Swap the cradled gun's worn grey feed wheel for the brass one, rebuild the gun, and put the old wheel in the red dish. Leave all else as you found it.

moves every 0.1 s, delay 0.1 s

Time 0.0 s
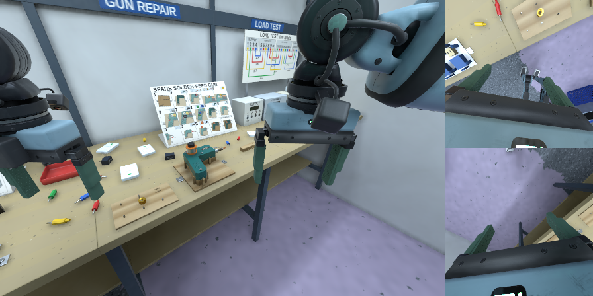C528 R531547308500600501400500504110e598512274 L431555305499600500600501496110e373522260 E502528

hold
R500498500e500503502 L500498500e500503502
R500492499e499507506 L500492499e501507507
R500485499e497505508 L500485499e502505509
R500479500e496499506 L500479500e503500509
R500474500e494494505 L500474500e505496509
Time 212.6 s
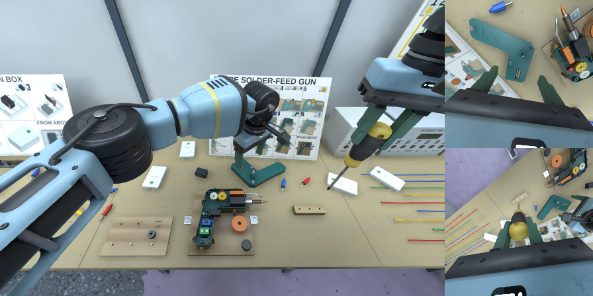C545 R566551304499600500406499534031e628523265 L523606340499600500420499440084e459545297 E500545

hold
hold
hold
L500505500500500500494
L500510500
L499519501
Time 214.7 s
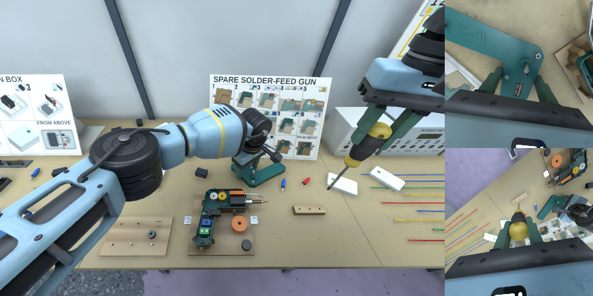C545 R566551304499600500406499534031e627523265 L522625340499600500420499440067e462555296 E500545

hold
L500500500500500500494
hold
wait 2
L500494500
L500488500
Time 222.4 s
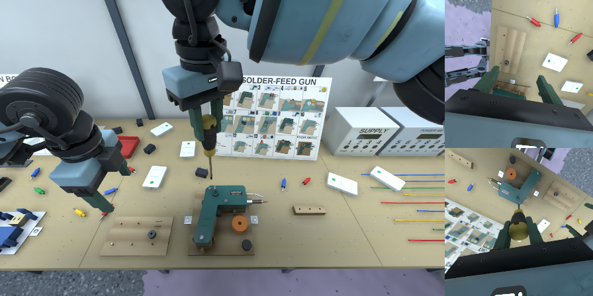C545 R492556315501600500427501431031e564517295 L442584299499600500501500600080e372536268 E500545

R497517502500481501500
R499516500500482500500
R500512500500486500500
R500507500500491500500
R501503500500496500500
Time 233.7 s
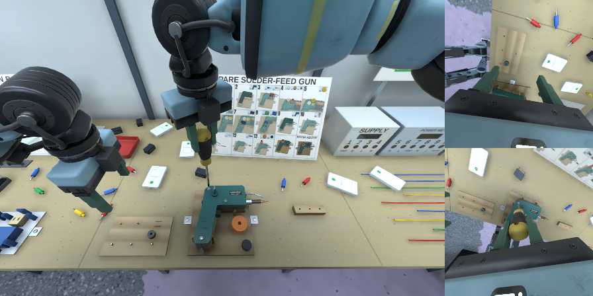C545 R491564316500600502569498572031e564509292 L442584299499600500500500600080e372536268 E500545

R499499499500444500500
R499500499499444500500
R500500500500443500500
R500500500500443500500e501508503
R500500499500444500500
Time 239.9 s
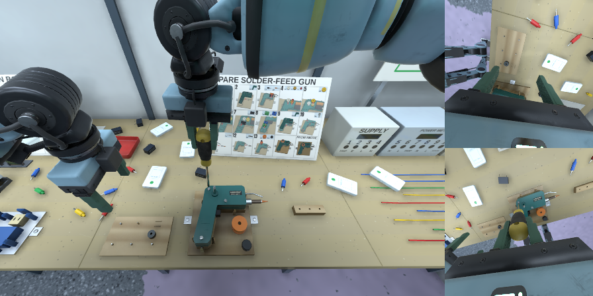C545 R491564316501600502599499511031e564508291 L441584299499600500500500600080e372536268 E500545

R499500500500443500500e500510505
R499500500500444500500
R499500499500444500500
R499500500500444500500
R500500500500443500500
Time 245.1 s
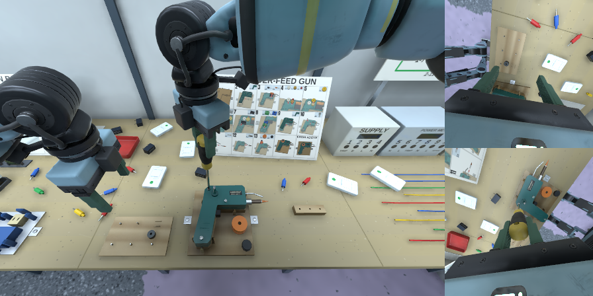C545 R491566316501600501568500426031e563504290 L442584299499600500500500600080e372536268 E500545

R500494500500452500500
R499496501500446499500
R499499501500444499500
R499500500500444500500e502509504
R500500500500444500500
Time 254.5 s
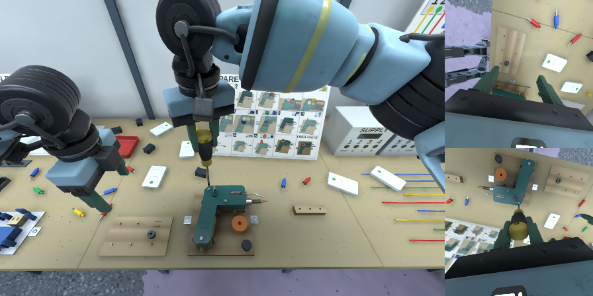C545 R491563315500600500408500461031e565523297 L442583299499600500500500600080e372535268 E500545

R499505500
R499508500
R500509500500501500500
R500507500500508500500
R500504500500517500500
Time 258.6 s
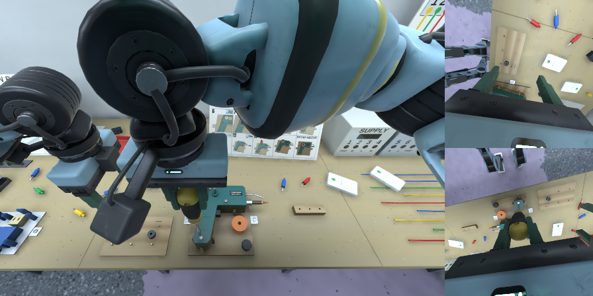C545 R488564282499600500400499499031e563521297 L442584299499600500500500600080e372536268 E500545

R500499500500500500500
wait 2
R500500500
R500500500500499500500
R500502500500492500500
R501503500500484500500
R501506500500478500500
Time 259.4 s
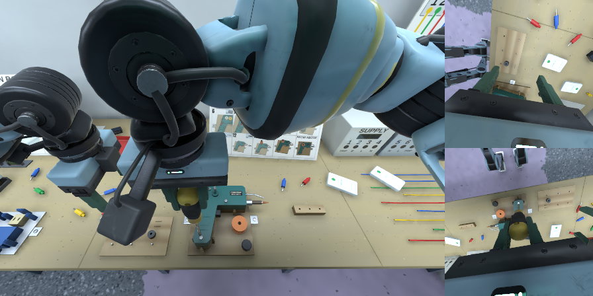C545 R488564282499600500401499487031e563523297 L442584299499600500500500600080e372536268 E500545

R501508501500477500500
R500508501500489500500
R500506500500504500500
R500504500500522499500
R500503501501536499500e503490498
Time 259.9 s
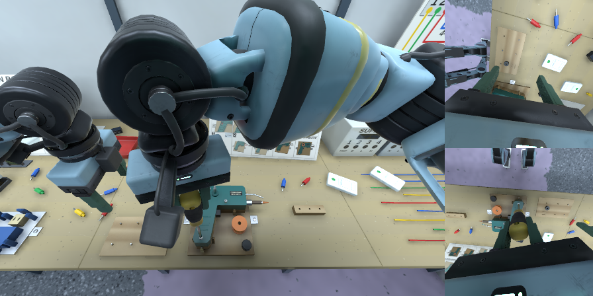C545 R488567282499600500402499482031e563526298 L442584299499600500500500600080e372536268 E500545

R500502501501547500500
R500502501501554500500
R500502501501556499500e501486496
R500502502500557499500
R500502502500557499500e501482494
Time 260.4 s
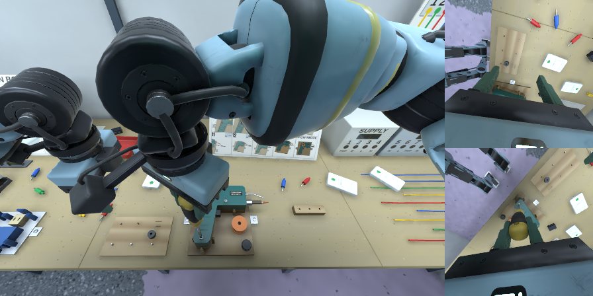C545 R488567282499600500430499572031e564519296 L442584299499600499500501600080e372536268 E500545

R501502501501557499500
R501502500501557499500
R501502501501557499500
R501502501500557499500
R501502501500557499500e499481491
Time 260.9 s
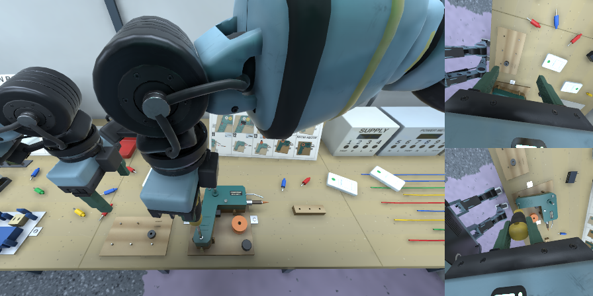C545 R488567283499600502530499595031e565510292 L442584299499600500500500600080e372536268 E500545

R501502500500557499500
R501502499500557499500
R501502499500557499500
R501502499500557499500e496479488
R501502499500556500500
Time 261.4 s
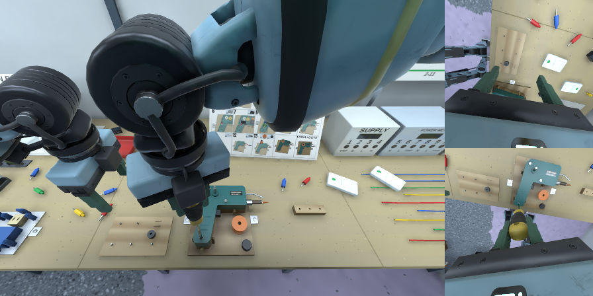C545 R488567283500600502598500519031e563499286 L442584299499600500500500600080e372535268 E500545

R501502499500553500500
R500501499499543500500e498494495
R500499499499529500500e501507505
R500495499499507500500e503515510
R500492500499485500500
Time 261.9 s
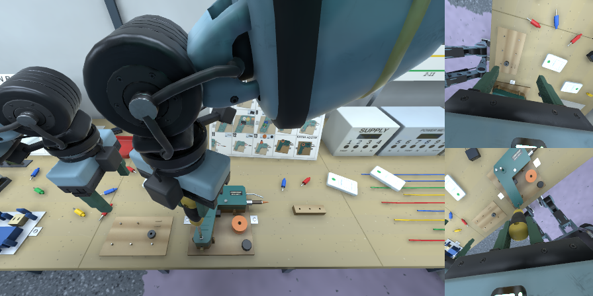C545 R488567282501600501591500458031e563498285 L442584299499600500500500600080e372535268 E500545

R500492500500466500500
R499493500500452500500
R499496501500446500500
R499498501500445500500
R500499500500444500500
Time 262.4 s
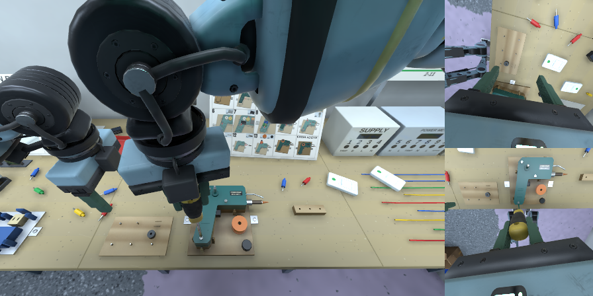C545 R488563283500600502591499542031e564506290 L442584299499600500500500600080e372535268 E500545

R499500500500444500500e500516508
R499500500500446500500e500508504
R500500500500448500500
R500500499500447500500e500512505
R500500499500446500500
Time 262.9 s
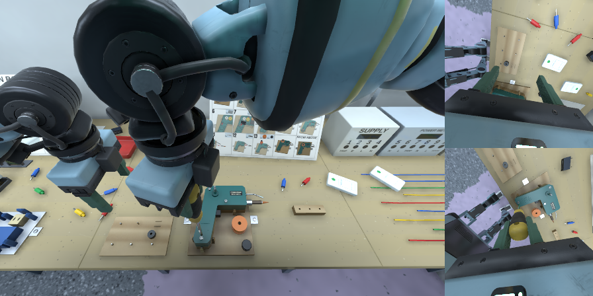C545 R488564283499600502510498599031e564514294 L442584299499600500500500600080e372536268 E500545

R499500499499444500500
R499501500500444500500
R500500500500444500500
R500500499500444500500e497511503
R500500499500444500500
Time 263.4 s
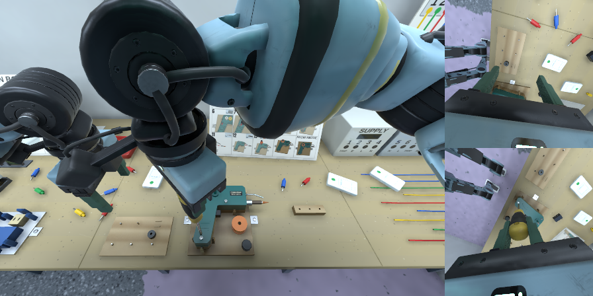C545 R488564282499600501418499557031e563522297 L442584299499600500500500600080e372536268 E500545

R501500499500444500500
R501500500500444500500
R501500500500444500500
R500500500500444500500
R500500499500444499500e495506501
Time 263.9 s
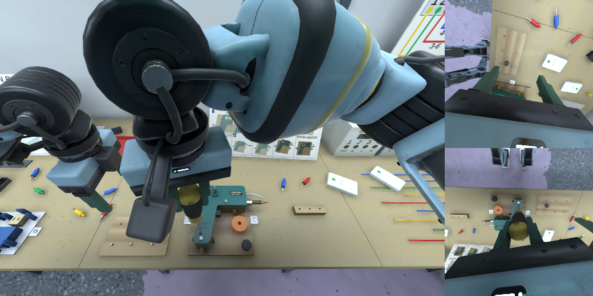C545 R488564282499600500411499455031e561530298 L442584299499600500500500600080e372536268 E500545

R500500499500445500500e502490499
R501500500500448500500e507475495
R501499500500460500500
R501499500500474500500e501496499
R500500501500486500500
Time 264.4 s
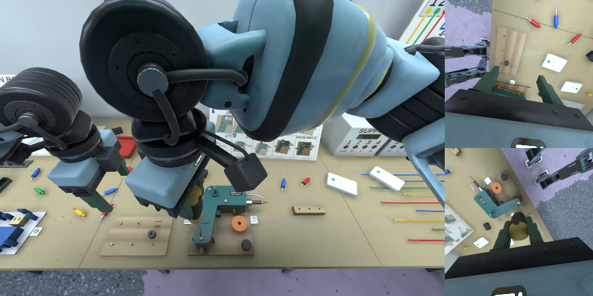C545 R489564282500600500473500404031e562525297 L441584299499600500500500600080e372536268 E500545

hold
hold
hold
hold
R500502500
R500504500
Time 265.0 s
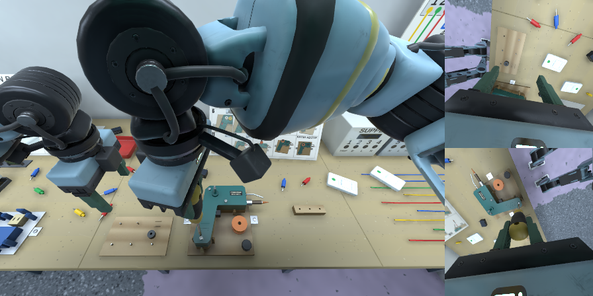C545 R489564282501600500477500403031e562524297 L442584299499600500500500600080e372536268 E500545

R500507500
R499509500500501500500
R499508500500507500500
R500505500500516500500
R500503500500530501500
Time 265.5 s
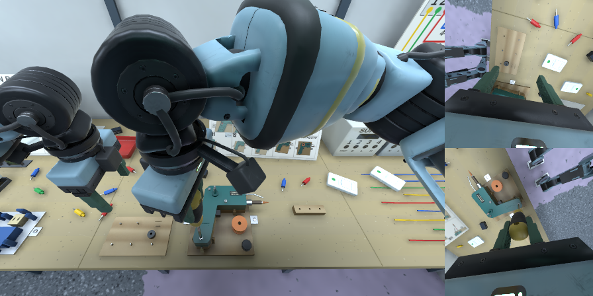C545 R488567282501600500465500406031e562526298 L442584299499600500500500600080e372536268 E500545

R500502500500543501500
R499502500500551500500e502488497
R499502500501555500500
R499502501501557500500
R500502501501557500500e502484495
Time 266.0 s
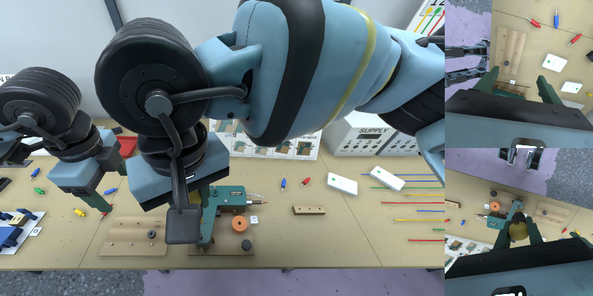C545 R488568282500600500404500474031e564520296 L442584299499600500500500600080e372536268 E500545

R500502501501557500500
R500502501501557500500
R500502501501557499500e500484494
R500502502500557499500
R500502501500557499500e500481492
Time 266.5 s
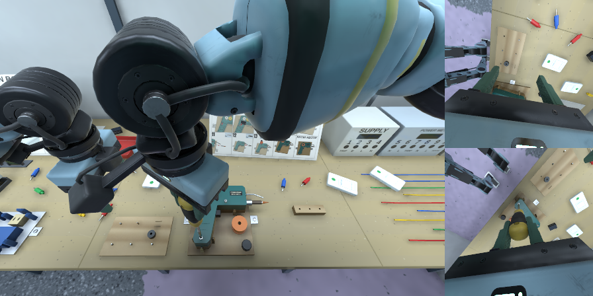C545 R488567282499600500431499573031e564512293 L442584299499600500500500600080e372536268 E500545

R501502501501557499500
R501502501501557499500
R501502501500557499500e498481490
R501502501500557499500
R501502500500557499500
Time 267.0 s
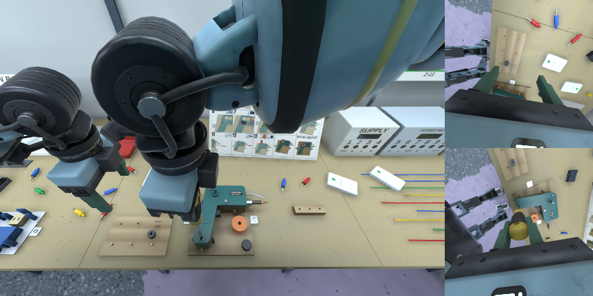C545 R488568283499600501532499595031e564501288 L442584299499600500500500600080e372536268 E500545

R501502500500557499500e495479486
R501502499500557499500
R501502499500557499500
R501502499500557500500
R500502499500557500500e491479482
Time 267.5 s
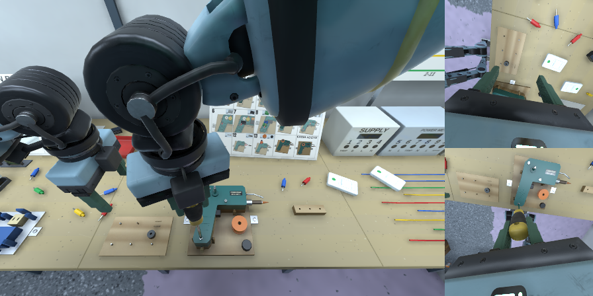C545 R488567283500600502599500516031e562490280 L442584299499600500500500600080e372535268 E500545

R500502499500556500500
R500502499500553500500
R499502500500550500500e492488487
R499501500500544500500e498499499
R499500500500535501500e505509510
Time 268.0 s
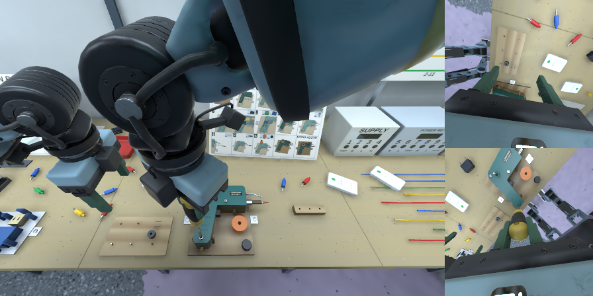C545 R488568282501600501569500428031e558483273 L442584299499600500500500600080e372536268 E500545

R500497500500516501500e510515516
R500493500499495501500e512520520
R499492499499474500500e513533528
R499493500500458500500e510536528
R500495501500449500500
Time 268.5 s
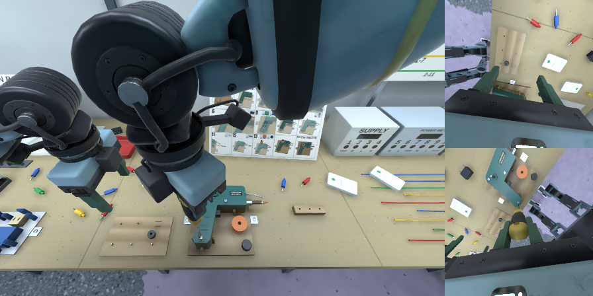C545 R488565282501600501583500445031e563497285 L442584299499600500500500600080e372536268 E500545

R500497500500445500500
R500499499500443500500
R500500500500443500500
R500500501500444500500
R499500500500444500500
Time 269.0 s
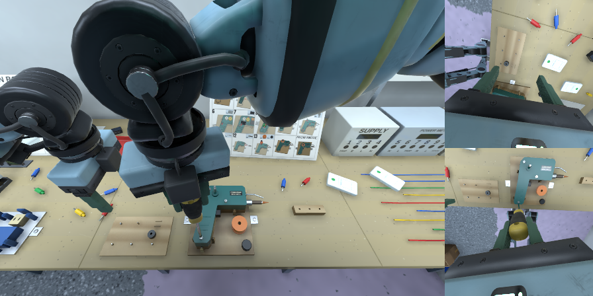C545 R488564283500600502588499547031e564509292 L442584299499600500500500600080e372536268 E500545

R499500500500445500500e499509504
R500500500500447500500
R500500499500448500500
R500501499500446500500e500513505
R499500499500444500500
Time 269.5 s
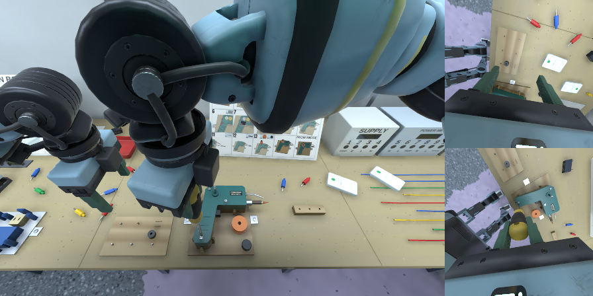C545 R488564282499600502505498600031e564515294 L442584299499600500500500600080e372536268 E500545

R500499500500444500500
R500500500500444500500
R500501500500443500500
R500500499500443500500
R500499499500443500500e497512503
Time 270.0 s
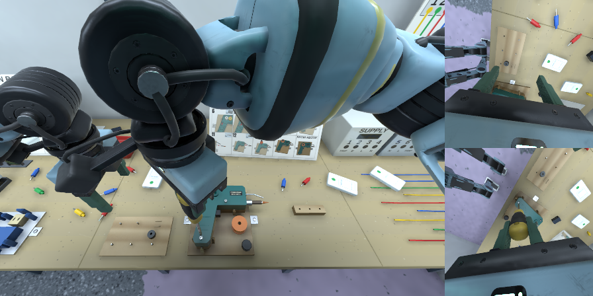C545 R488564282499600501420498560031e563522297 L442584299499600500500500600080e372536268 E500545

R500500500500443499500
R501500500500444499500
R501500500500445500500e501499501
R500500500500446500500e505482496
R500500500500456500500e503486497
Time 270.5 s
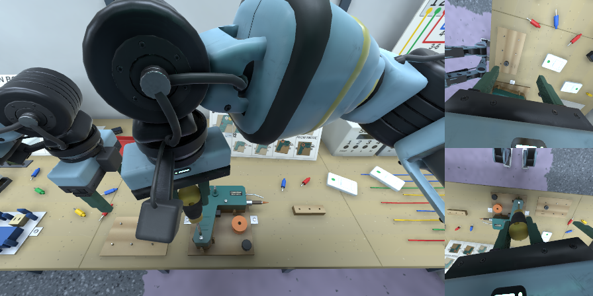C545 R488564282500600501413500450031e562525297 L442584299499600500501500600080e372536268 E500545

R501500499500470500500
R500499500500482500500
hold
R500500500
R500499500500500500500
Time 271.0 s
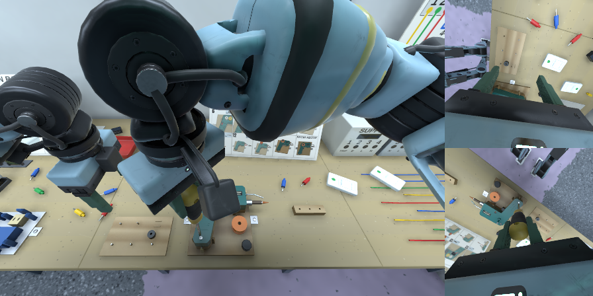C545 R488564282500600500432500426031e562525297 L442584299499600500500500600080e372536268 E500545

hold
R500500500
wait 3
R500502500
R500504500
R500507500
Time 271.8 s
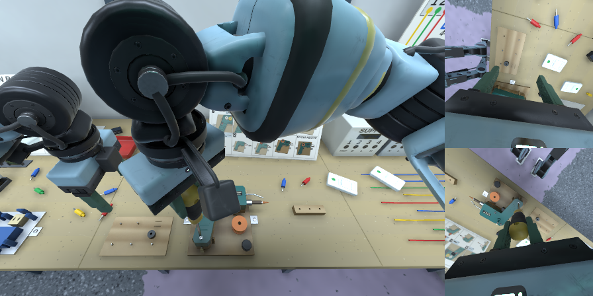C545 R488565282500600500433500426031e562525297 L442584299499600500500500600080e372536268 E500545

R500508500500501500500
R500507500500507500500
R500505500500515500500
R500503501500528500500
R500502501500541500500e504491498
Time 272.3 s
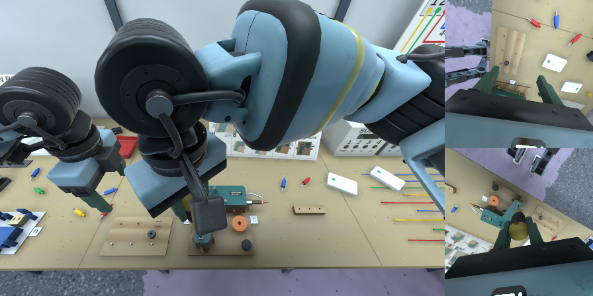C545 R488568282500600500417500445031e563526298 L442584299499600500500500600080e372536268 E500545

R500502501501550500500
R500502500501554500500
R500502501501556500500e501486496
R500502501501557499500
R500502501500556499500e502484495
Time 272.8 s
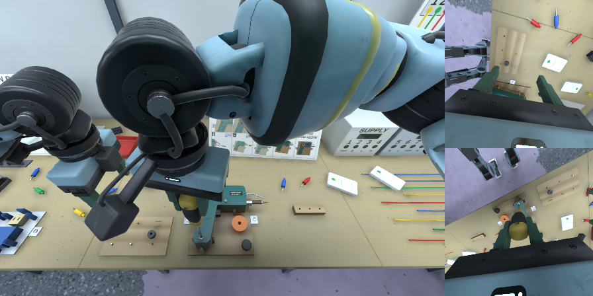C545 R488568282499600500409499541031e564519296 L442584299499600500500500600080e372536268 E500545

R500502501500556499500
R500502501501557499500
R501502500501556499500e499482493
R501502501500556499500
R501502501500556499500
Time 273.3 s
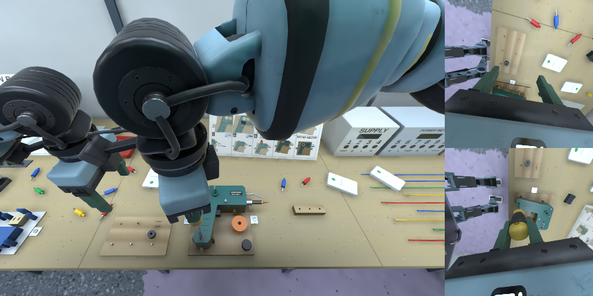C545 R488568283499600501492499600031e565510292 L442584299499600500500500600080e372536268 E500545

R501502500500556499500e497480490
R501502500500556499500
R501502500500556499500
R501502499500556499500
R501502499500556499500e495480487
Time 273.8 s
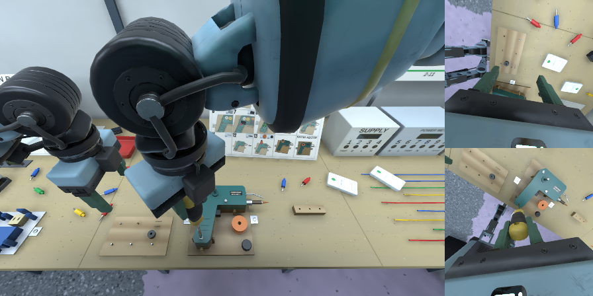C545 R488568283499600502577499563031e564502288 L442584299499600500500500600080e372536268 E500545

R501502499500556499500
R501502499500555500500
R500502499499552500500
R500500499499540500500e497493495
R499498499500525500500e501505505
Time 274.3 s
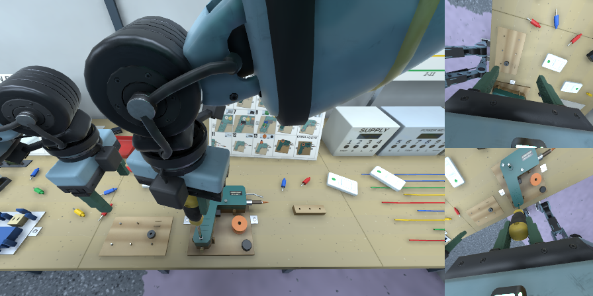C545 R488568283500600501595500468031e562491281 L441584299499600500500500600080e372535268 E500545

R499495499499503500500e504514511
R500492500499482500500e505514510
R500492501500464500500e505513509
R500493500500451500500e503515510
R500497500500446500500e502517511
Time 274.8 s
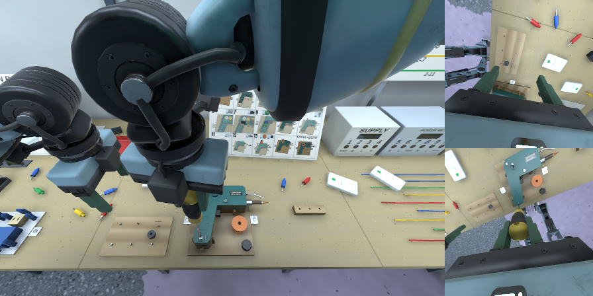C545 R488564282501600501600499504031e564499286 L442584299499600500500500600080e372535268 E500545

R500499500500445500500
R500500500500444500500
R499500500500444500500
R499500500500444500500
R500500499500444500500e499516507
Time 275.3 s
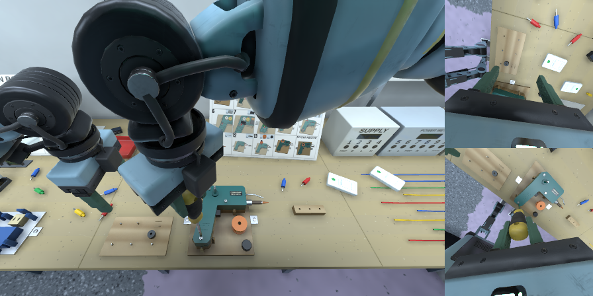C545 R488564283500600502545498589031e564510292 L442584299499600500500500600080e372536268 E500545

R500500499500446500500e500507503
R500500500500449500500
R500500500500448500500
R500500500500446500500e498514505
R500500500500444500500
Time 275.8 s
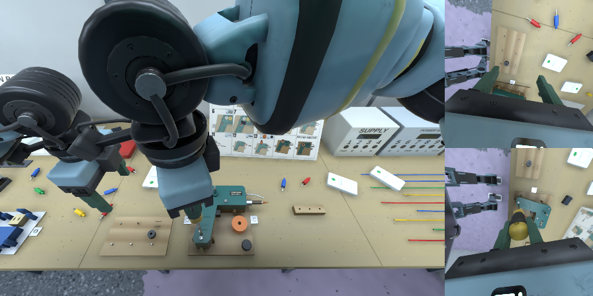C545 R488564282499600502447498585031e564516295 L442584299499600500500501600080e372536268 E500545

R500500499500444500500
R500500499500444499500
R500500500500444499500e495511503
R500500500499444500500
R500500500500444500500
